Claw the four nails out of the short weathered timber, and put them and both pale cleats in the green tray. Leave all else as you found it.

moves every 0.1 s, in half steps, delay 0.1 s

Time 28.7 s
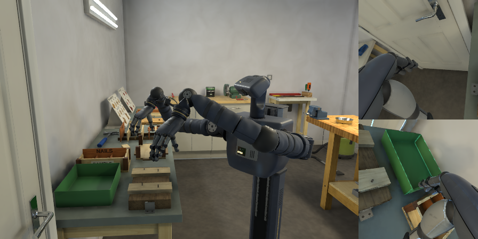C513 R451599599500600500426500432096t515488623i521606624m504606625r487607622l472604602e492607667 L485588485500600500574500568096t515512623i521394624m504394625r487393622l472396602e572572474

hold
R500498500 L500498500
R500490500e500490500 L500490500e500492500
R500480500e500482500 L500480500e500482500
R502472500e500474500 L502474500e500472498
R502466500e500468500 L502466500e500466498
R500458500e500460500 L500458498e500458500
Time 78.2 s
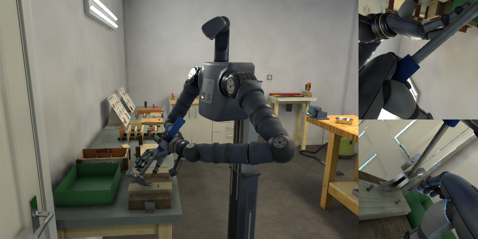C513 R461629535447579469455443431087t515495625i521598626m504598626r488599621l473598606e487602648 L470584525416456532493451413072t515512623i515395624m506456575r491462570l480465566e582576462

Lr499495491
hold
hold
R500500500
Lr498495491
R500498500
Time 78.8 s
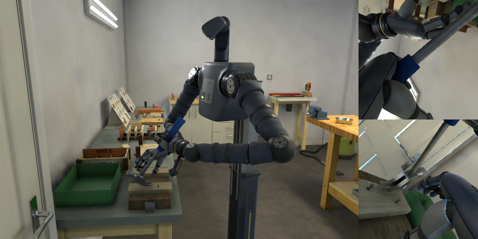C513 R461630535447579469455443431087t515495625i521598626m504598626r488599621l473598606e487602648 L470584525416456532493451413072t515512623i515395624m506456575r490462570l480465566e582576462

hold
hold
L508502503493496505500
L511508504489492506500
L513512504491494505500r499494491
L513512506
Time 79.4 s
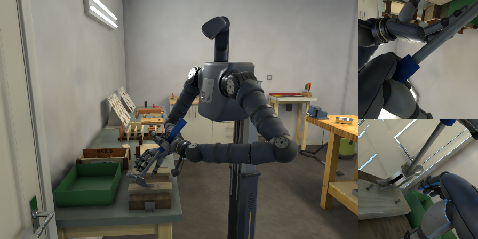C513 R461629535448579469455443431087t515495625i521598626m504598626r488599621l473598606e487602648 L471585526416456531497447415072t515512623i515395624m506456575r490463570l479465566e584576462

L515510509r500494491
L517504509497500504500
L517500507
L517498507
L517498507
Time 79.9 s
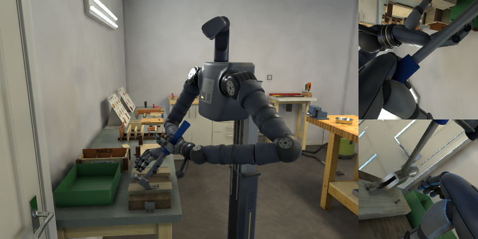C513 R461629535448579469455443431087t515495625i521598626m504598626r488599621l473598606e487602648 L475588527416455530498447415072t515512623i515395624m506456575r491462570l479465566e588577464

L517498507
L513496506
L513496508
L513496508m500499495r498495491
L509496506498500498500
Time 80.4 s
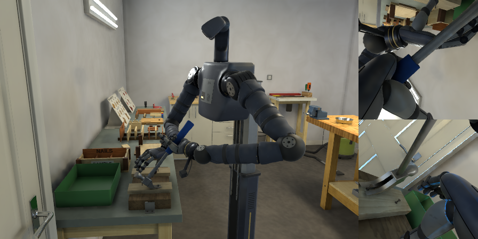C513 R461630535448579469455443431087t515495625i521598626m504598626r488599621l473598606e487602648 L479588529416455531498447415072t515512623i515395624m506456575r491462570l479465566e592576465

L490496496501500492500
L471496489505500485500
L458494485508500479500
L452494482508500477500m500498495
L449494479508500475500
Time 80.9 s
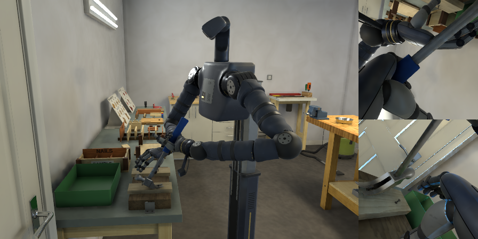C513 R461629535447579469455443431087t515495625i521598626m504598626r488599621l473598606e487602648 L473587527410466528490452413072t515512623i515395624m506456574r490463570l479465566e586573461

L449494479509500473500r500494492
L450496481508500475500
L454498484510500475500
L458498485508500477500
L464500486506500479500r499495491
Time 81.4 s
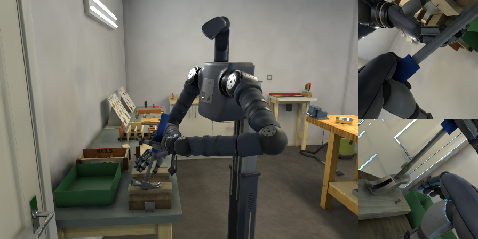C513 R461629535447579469455443431087t515495625i521598626m504598626r488599621l473598606e487602648 L459588521404487526480465408072t515512623i515395624m506456575r491462570l479465566e571567454

L466500486508500479500
L466502486507500481500
L458502485508498479500l500494489
L448504481509498473500
L443506480509500471500
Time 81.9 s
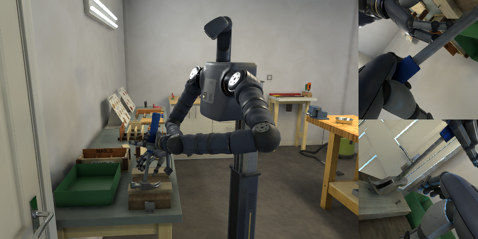C513 R463629535447579469456443431087t515495625i521598626m504598626r488599621l473598606e487602648 L454589519403498526476473407072t515512623i515395624m506457575r490463569l478466565e563564452

R488506498 L443506480509500469500m500498494
L441508478512498467500r499494492l501494489
L437508477512500467500
L437508477512500466500
L439510477512500466500
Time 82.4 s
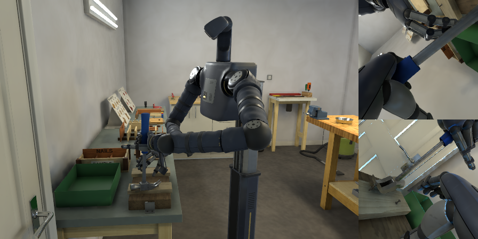C513 R463629536447579469456443431087t515495625i521598626m504598626r488599621l473598606e487602648 L447591516404510526472482406072t515512623i515395624m506457575r490463569l478466565e556562452

L443510480512500466500m500497494
L439512476512498466500
L429516474515500462500r500494492
R483508495 L427522473516500456500
L429528474516500454500
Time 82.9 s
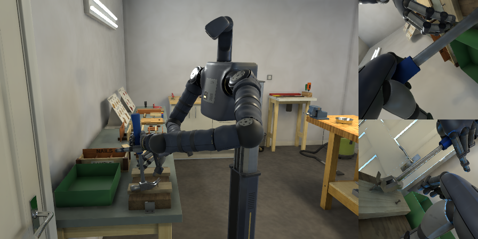C513 R463628536447579469456443431087t515495625i521598626m504598626r488599621l473598606e487602648 L441593514406522527470491405072t515512623i515395624m506457575r490463570l478466565e549561452

L437532475516500456500
L450534481515502460500
L462534487514502466500l501494490
L471530493511502471500m501496494
L478522496510502477500
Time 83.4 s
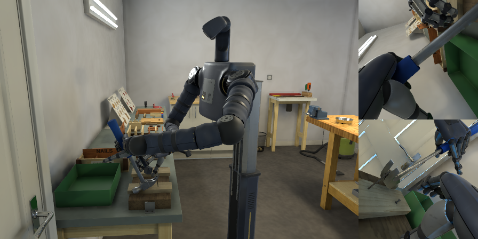C513 R462629535447579469455443431087t515495625i521598626m504598626r488599621l473598606e487602648 L430599509415545529471509405072t515512623i515395624m506457574r491463569l478466565e537558454

L490502500
L501482504
L505460505
L505452505m500496494
L504468503
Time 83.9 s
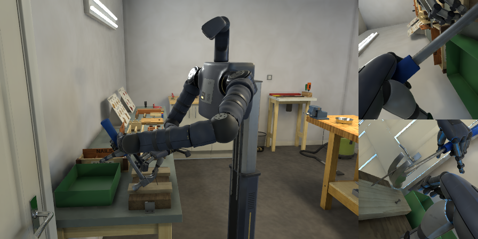C513 R461629535447579469455443431087t515495625i521598626m504598626r488599621l473598606e487602648 L428596509419548532471513405072t515512623i515395624m507456575r491462570l479466565e533557455

Lm499496494e497482495
L500498500501500494500
hold
hold
L502482511498506510500m500497493
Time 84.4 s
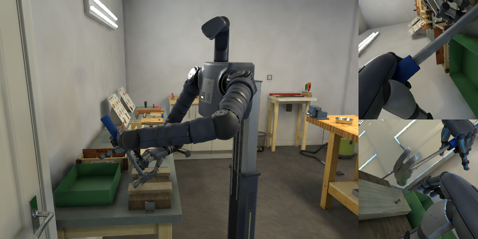C513 R461629535448579469455443431087t515495625i521598626m504598626r488599621l473598606e487602648 L428594509419549532471514405072t515512623i515395624m506456575r491462570l479466566e533554454

L501468520494510523500
L500464524493512527500
L500464524493514527500
L498466524493514527500
R500500502 L498464524493514527500
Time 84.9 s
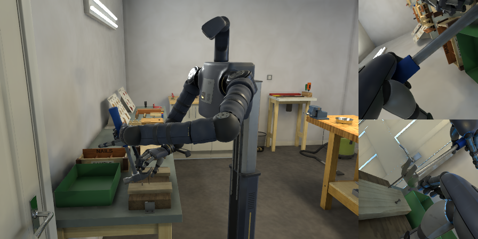C513 R461629535448579469455443431087t515495625i521598626m504598626r488599621l473598606e487602648 L428585515412529539460499409072t515512623i515395624m506456575r491462570l479466566e534556454

R493500507500504500500 L500464526493514527500
R486500510500510500500 L498464526493512529500m501497493
R482500511500514500500 L496466524491512529500l499492488
R482500511500514500500 L494466521491512529500
R482500513500512500500 L489470516493510529500
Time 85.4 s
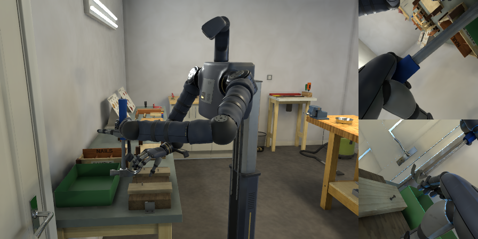C513 R458630537445579473450443434087t515495625i521598626m504598626r488599621l473598606e488602647 L427575522413505548452479415072t515512623i515395624m507456575r491462570l479465566e532559456

R482500513500512502500 L481476515495508532500m500497493
R480500513500514502500 L472482509494506534500r499495492
R480500511500514500500 L464486506494502534500
R482500511500514500500 L461492504496500534500
R482500511500512500500 L461496502496500534500m499498493
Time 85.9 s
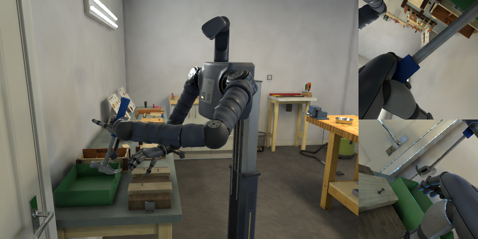C513 R452630541442579480442443441087t515495625i521598626m504598626r488599621l473598606e490603646 L419570524418481553457461419072t515512623i515395624m507456574r491462570l479465566e526564461

R482500511502512500500e497500491 L471508501496500534500
R484500509500512500500e497500491 L484522501496500536500r498495491
R493500507500508500500 L504546503496500536500
L522566504496498536500
R502498500 L538578504496498536500
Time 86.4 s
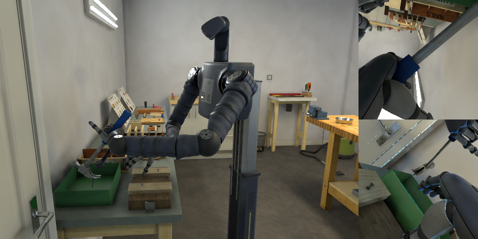C513 R448630543441579486437444447087t515495625i521598626m504598626r488599621l473598606e490604645 L415577525428456554472447420072t515512623i515395624m506456574r490463570l479465566e522574470

L548574504498500538500r499494492
L554564505496500538500r500494492
L554554507496500538500
L554544507496500538500m501498494
L554536507496500538500r499495491
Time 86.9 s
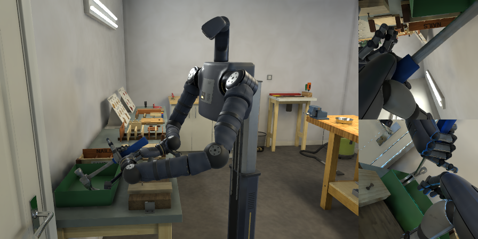C513 R448630543441579486437444447087t515495625i521598626m504598626r488599621l473598606e490604644 L429595525445437555491439421072t515512623i515395624m506456574r491462570l479465566e531588478

L548530506496500536500
L540526505497500532500
L524514504496500522500
L506496503498500510500
L488464502498500498500
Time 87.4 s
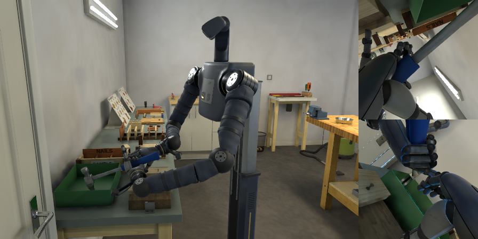C513 R448630543441579486437444447087t515495625i521598626m504598626r488599621l473598606e490604644 L439603526460427556505437422072t515512623i515395624m507456574r490462570l479465566e537594482

L474434500500500488500m499498494
L472414499499502480500
L479410503500502474500e498456451
L505414507501500472500
L534428512501500470500
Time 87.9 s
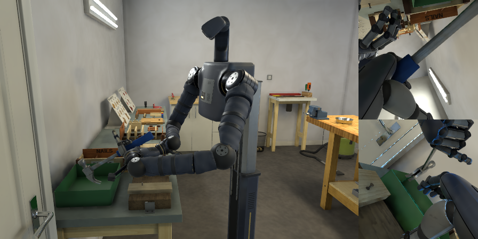C513 R448630543441579486437444447087t515495625i521598626m504598626r488599621l473598606e490604644 L433584526446437555490439421072t515512623i515395624m506456574r490462570l479465566e536587474

L568448516501500470500
L588468519500500474500
L582500518501500480500m500498494
L562524515500502486500
L535538510499502494500
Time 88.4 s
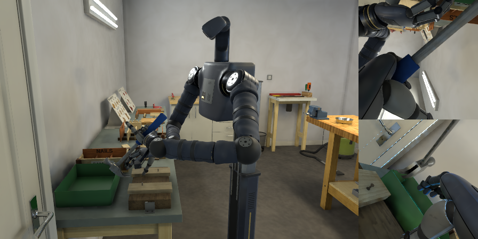C513 R448630543441579486437444447087t515495625i521598626m504598626r488599621l473598606e490604644 L451578530429454553475446420072t515512623i515395624m506456574r490462570l479465566e553577460

L511538506
L502524502m501498494
hold
L502496502
hold
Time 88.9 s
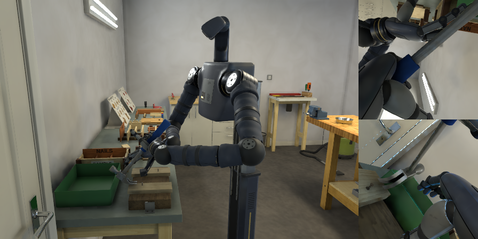C513 R448630543441579486437444447087t515495625i521598626m504598626r488599621l473598606e490604644 L454585531429455554473447420072t515512623i515395624m507456574r490462570l479465566e557578460

L502496502500500502500
Lm500499495
L502500502498500502500
L510506502m499499495
L520510503
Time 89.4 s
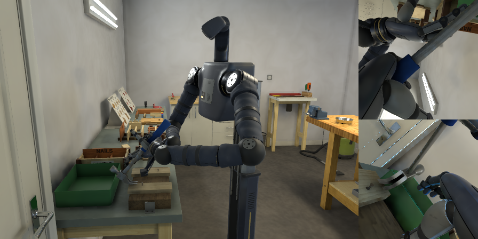C513 R448630543441579486437444447087t515495625i521598626m504598626r488599621l473598606e490604644 L454585531428456554473447420072t515512623i515395624m507456575r490462570l479465566e557578461

L526508502497500504500
L526504502
L522502504
L520498503
L516498503
